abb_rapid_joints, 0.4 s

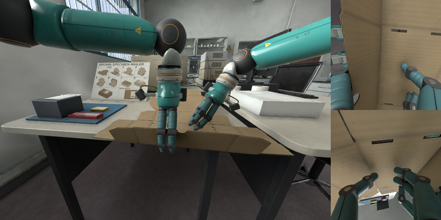R joints 104 56 -85 85 -57 54 40, 546 -46 27, -12 57 -82, -99 0 14, 34, tips 0 -26 146, 12 26 148, -12 24 147. L joints 105 44 -77 105 -95 85 84, 450 33 20, -3 -1 -100, 100 0 -3, 68, tips 0 42 145, 12 -43 147, -12 -43 147. Torso joints 369. Base. Head 7 18. Camera 185 12 185, 94 11 -31, 12 -99 0
T_ROB_R: MoveAbsJ [104.2,56.3,-85.0,85.2,-57.3,53.9,39.9], vmax, fine, tool0;
T_ROB_R: g_MoveTo 33.7;
T_ROB_R: Set_thumb [0.0,-25.8,145.8];
T_ROB_R: Set_index [11.5,25.8,148.5];
T_ROB_R: Set_middle [-11.5,24.1,146.7];
T_ROB_L: MoveAbsJ [104.8,44.3,-76.8,105.4,-95.1,84.6,84.3], vmax, fine, tool0;
T_ROB_L: g_MoveTo 68.5;
T_ROB_L: Set_thumb [0.0,42.3,145.1];
T_ROB_L: Set_index [11.5,-43.4,146.7];
T_ROB_L: Set_middle [-11.5,-43.3,146.7];
Set_torso [369.1];
Set_base [0.0,0.0,0.0];
Set_head [6.8,18.3];

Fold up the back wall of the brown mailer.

T_ROB_R: MoveAbsJ [99.1,69.8,-78.4,88.9,-47.1,56.5,36.2], vmax, fine, tool0;
T_ROB_R: g_MoveTo 71.3;
T_ROB_R: Set_thumb [0.0,-44.6,145.8];
T_ROB_R: Set_index [11.5,43.9,146.7];
T_ROB_R: Set_middle [-11.5,43.1,146.8];
T_ROB_L: MoveAbsJ [103.8,43.6,-77.4,103.7,-94.8,84.1,82.8], vmax, fine, tool0;
T_ROB_L: g_MoveTo 71.6;
T_ROB_L: Set_thumb [0.0,45.2,146.1];
T_ROB_L: Set_index [11.5,-43.1,146.7];
T_ROB_L: Set_middle [-11.5,-42.7,146.8];
Set_base [0.1,-0.1,0.0];
Set_head [6.8,18.2];
